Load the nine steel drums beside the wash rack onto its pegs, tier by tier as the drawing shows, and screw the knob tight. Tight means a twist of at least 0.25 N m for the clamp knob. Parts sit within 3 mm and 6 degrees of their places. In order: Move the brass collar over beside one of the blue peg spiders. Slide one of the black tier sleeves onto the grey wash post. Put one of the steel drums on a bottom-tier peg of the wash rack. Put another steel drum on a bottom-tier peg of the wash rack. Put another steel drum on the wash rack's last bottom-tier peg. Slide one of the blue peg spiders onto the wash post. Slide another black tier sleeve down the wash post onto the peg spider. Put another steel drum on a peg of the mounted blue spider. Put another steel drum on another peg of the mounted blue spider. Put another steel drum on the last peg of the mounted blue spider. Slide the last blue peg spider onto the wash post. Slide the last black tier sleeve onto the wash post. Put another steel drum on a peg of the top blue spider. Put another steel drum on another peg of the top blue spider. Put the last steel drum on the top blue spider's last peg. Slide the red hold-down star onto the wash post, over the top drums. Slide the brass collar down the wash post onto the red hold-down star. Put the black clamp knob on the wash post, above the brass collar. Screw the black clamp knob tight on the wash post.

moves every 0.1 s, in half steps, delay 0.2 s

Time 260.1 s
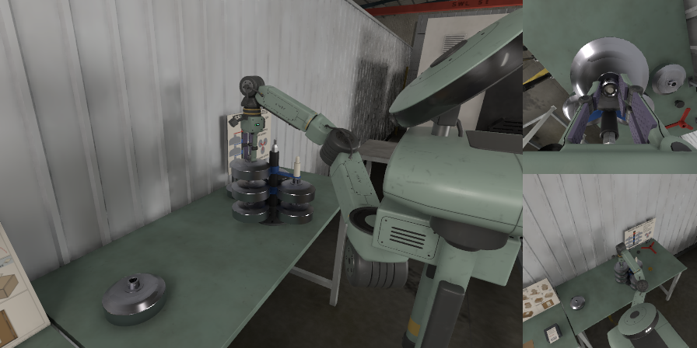C520 R491575509499600502453498588028e559556465

hold
hold
R501498497497500499520
hold
R502498499
hold
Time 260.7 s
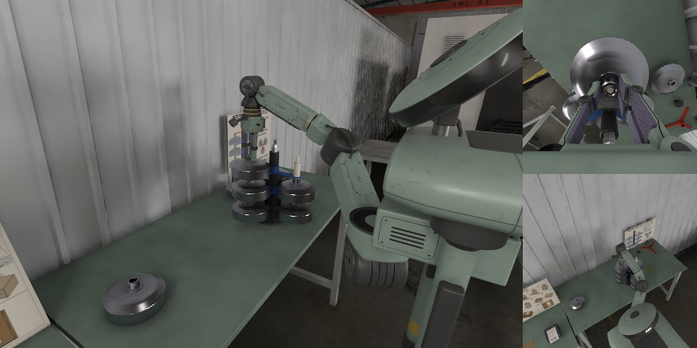C520 R491575509499600502453498588029e559556465

hold
hold
R500494500502500503500
R500484500506500513500
R498472497512498521500
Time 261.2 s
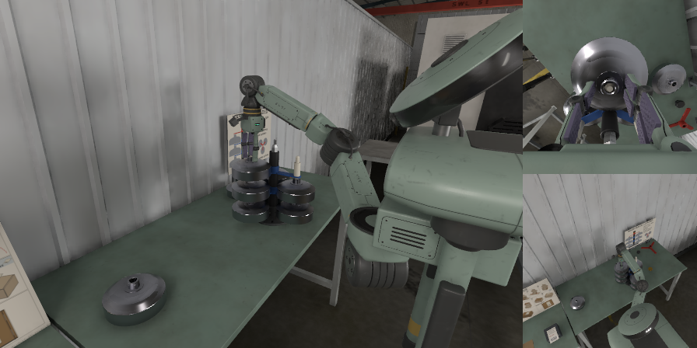C520 R491575508499600501453498588048e559556465

R492460491514496524500
R479468473511488519500
R466494450504480509500
R455522429499472498500
R442536411496464491500
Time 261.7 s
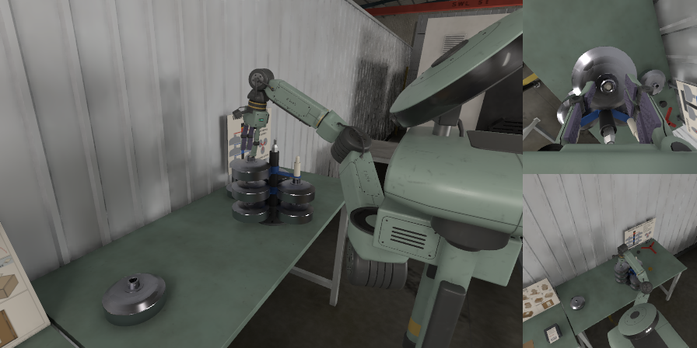C520 R489568506483598510450483585048e568554464

R436540398495458489500
R435542397495458489500
R437542400497460488500
R437542400499460488500
R436542398499458488500
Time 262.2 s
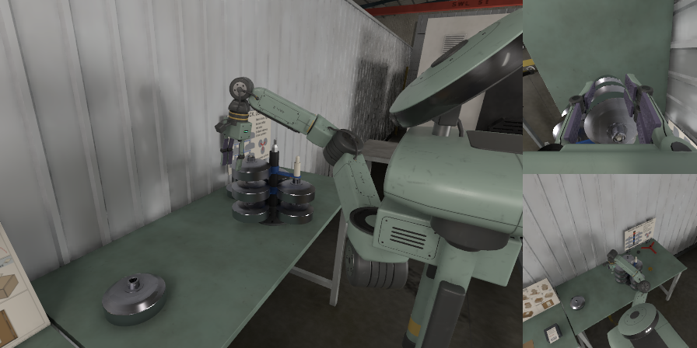C520 R474577482487599503425488565048e561557466

R435542397499458488500
R436542401500458490500
R433542398500458493500
R433542398499458496500
R436542398501458497500
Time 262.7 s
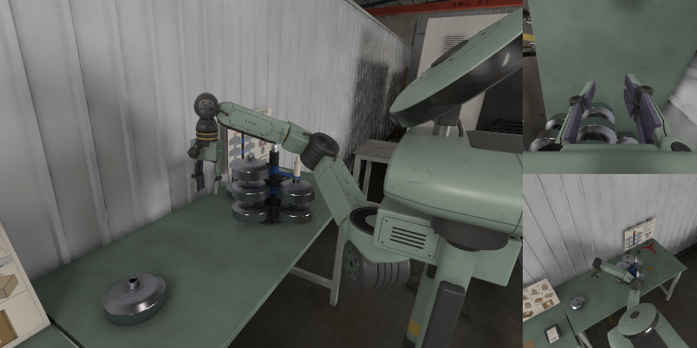C520 R459587458497600501407497536048e542560464

R436542398500458500500
R433542398498458501500
R433540398498458501500
R433542398500458500500
R435540399501460502500
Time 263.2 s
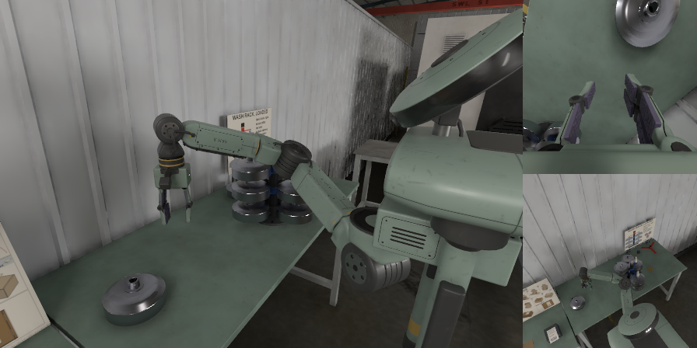C520 R442598431501600501400501497048e521565457

R440540408499462503500
R449540421498466501500
R462542444498476501500
R478540467499486503500
R491534487
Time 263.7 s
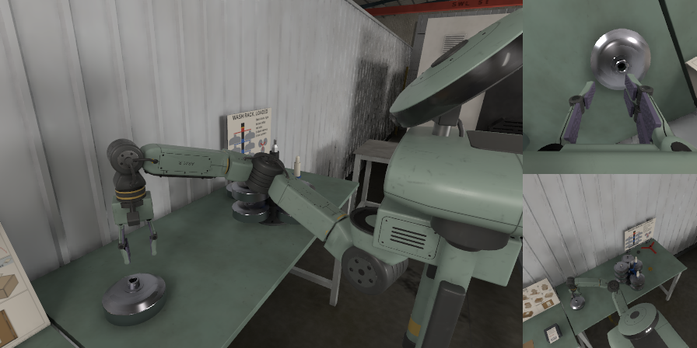C520 R424610403501600501409501459048e501571443

R498524497
hold
R500502500500500500500
hold
hold
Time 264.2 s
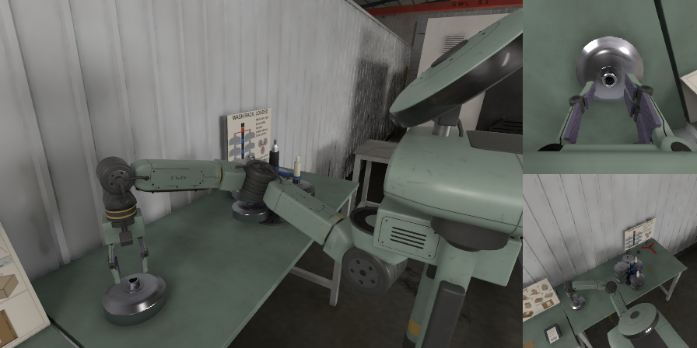C520 R421618398500600501412500453048e497575442

hold
hold
hold
R498502501
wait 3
R501508502
R503516501
R502528499
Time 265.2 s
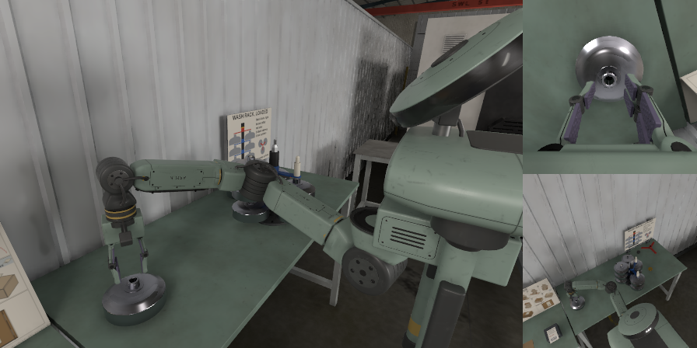C520 R420618398500600501412501453048e497575442

R502534499497498499500
R502530499
R502520499
R501510497
hold
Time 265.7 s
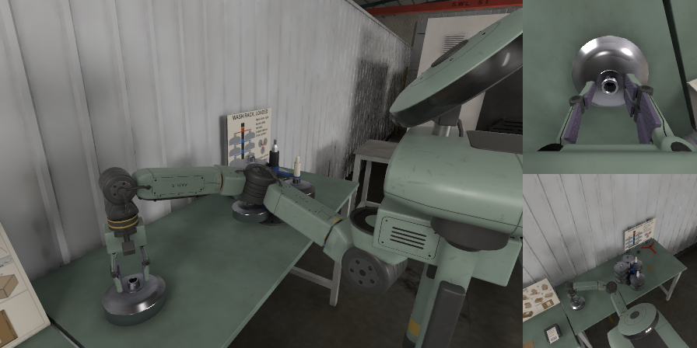C520 R421625398501600500412500452048e498578444

hold
R500500500500500500467
hold
hold
hold
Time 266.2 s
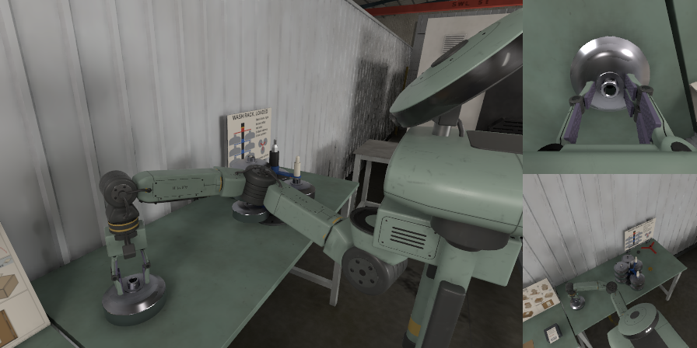C520 R421626398500600500412500452047e498579444

hold
hold
R498502501
hold
R498502501500498500500
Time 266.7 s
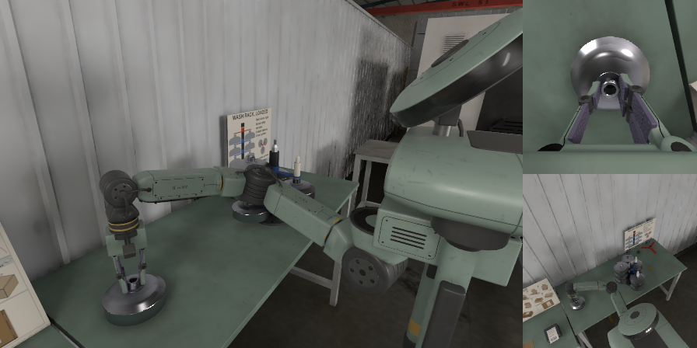C520 R421626398501600500412500452028e498579444

R498502501500484500500
R498502501501470502500
R498502501501464502500
R500502500500466500500
R501500502498478501500
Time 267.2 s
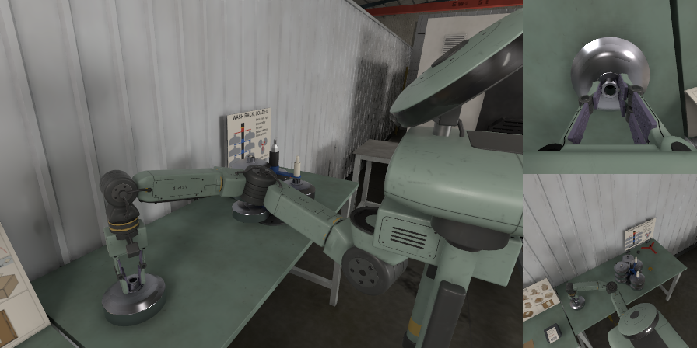C520 R421626398500600500419500441028e498579444

R502496503496488505500
R507490507491496511500
R511484509486498515500
R515480514480500521500
R517476518475500524500
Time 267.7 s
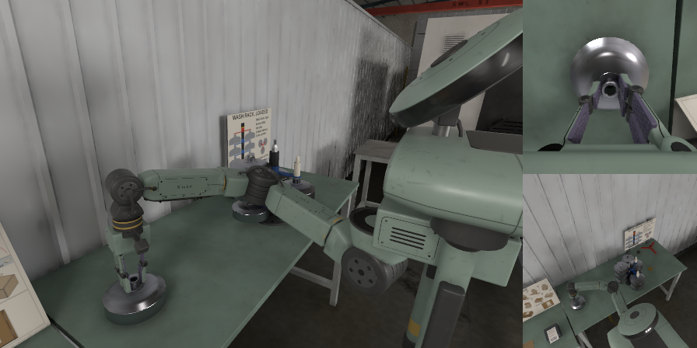C520 R422625399496600496428495431028e499580446

R518476519474500525500
R518478519475500524500
R516480516480502521500
R513480513485502517500
R507472507
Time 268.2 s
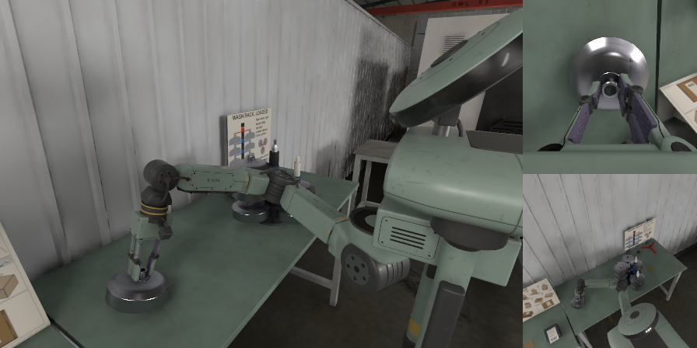C520 R426621403479595479431470434028e514586461

R504462502496500505500
R502456499
R504456502
R502468503
R503480501
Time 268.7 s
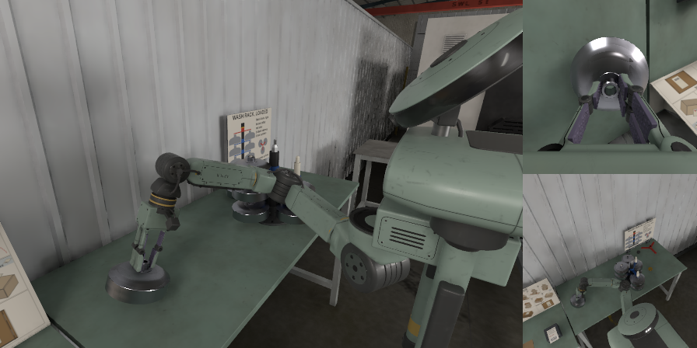C520 R427616404472592473433461437028e519588464

hold
R503490501497500502500
hold
hold
hold
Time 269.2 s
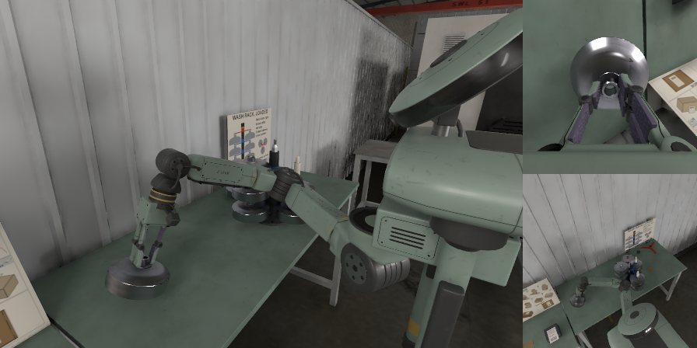C520 R427613404472592472433460437028e519586464

R502490499498500504500
hold
R507486500
R516480502498498501500
R529468500
R545456499498496501500
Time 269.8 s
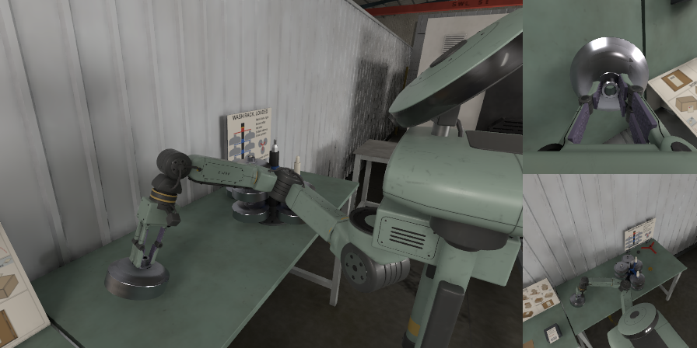C520 R428613404471591472434459437028e520587464

R560442496499494503500
R574432496499494503500
R582426496498494501500
R586426495498492501500
R586424495498492501500
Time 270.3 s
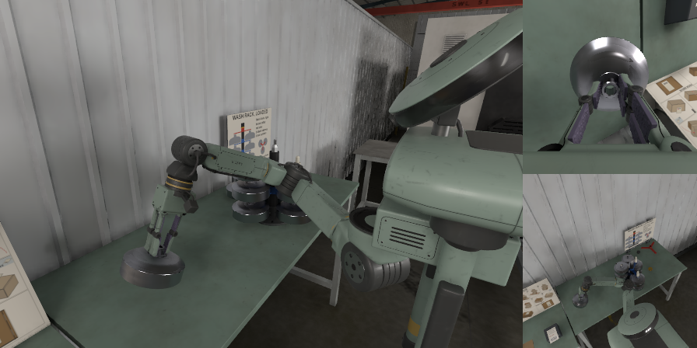C520 R440603404471591471436459434028e527583467

R584426496498492501500
R584424496498494501500
R583426495498494501500e545474506
R583426495497492502500e543474503
R583426495497492502500
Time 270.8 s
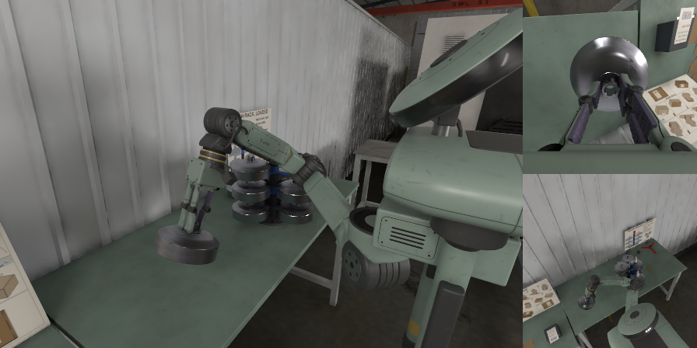C520 R462585402474591469441459430028e538576470

R583426497498494501500
R584424496498494501500
R584424496498492501500
R584426496497492502500
R582428496497494502500
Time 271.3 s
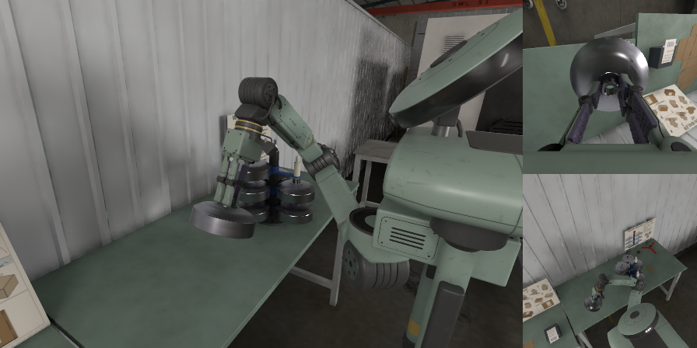C520 R484568401476591467446459427028e549569470

R582426496497494502500e535470491
R575430497498494501500e531468489
R567438499498494501500e524474489
R549450498e516482492
R533464499497498502500e511488495
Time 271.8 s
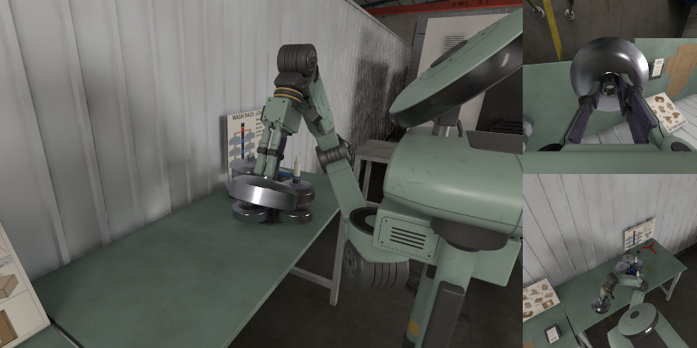C520 R506550400477591466451459423028e557562468

R517476500e506494498
Re503498501
R501492502497498499500
R501492502
hold
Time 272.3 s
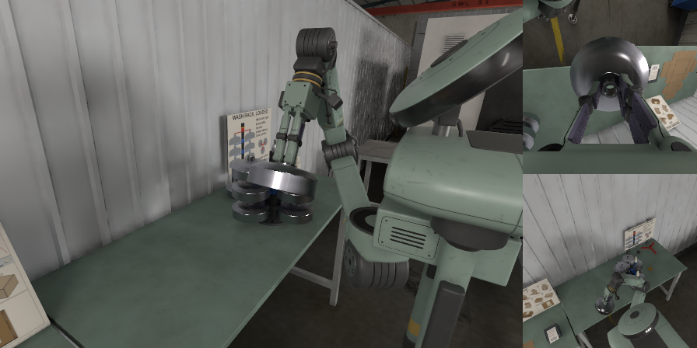C520 R514544399478591465453459422028e559559467

B500499500
B501497500
B503493500
B504488500
B505484500
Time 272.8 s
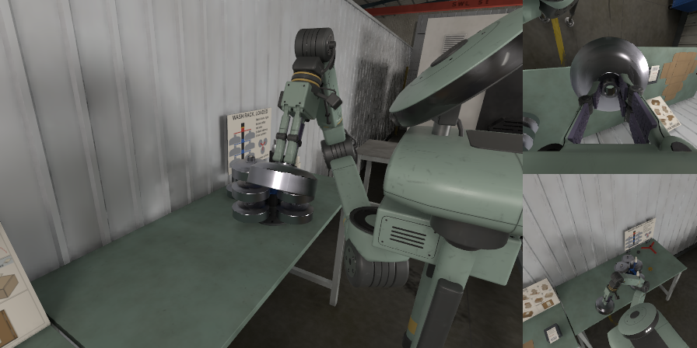C520 R514544399479591465453459422028e559559467

B506481500
B508477500
B509474500
B509471500
B510469500
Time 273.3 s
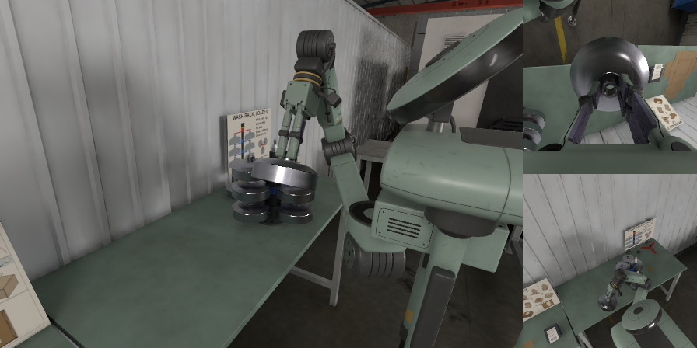C520 R516544407479591465453459422028e561559476

B511466500
B513463500
B513460500
B514458500
B514458500
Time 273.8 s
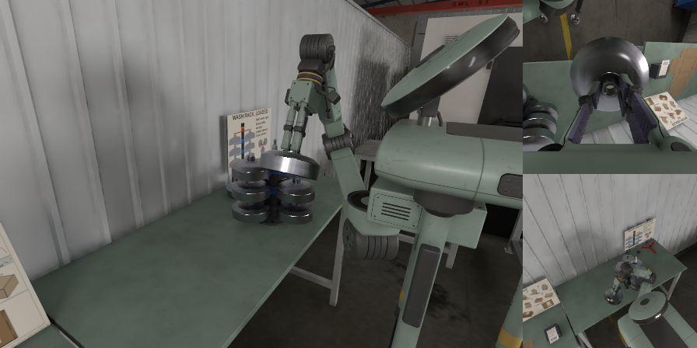C520 R520544426479591465453459422028e565559494

B515457500
B515456500
B515455500
B515454501
B515455501
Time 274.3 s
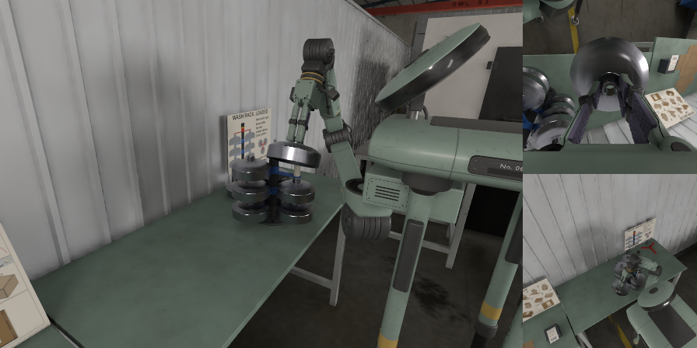C520 R525544450479591465453459422028e571559517

B515455500
B514456500
B514457500
B514458500
B513461500
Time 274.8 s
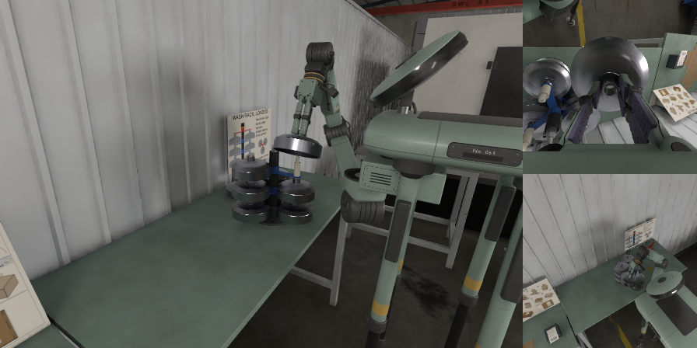C520 R531544472479591465453459422028e577559542

B513462500
B512464500
B511467500
B510470500
B508474500
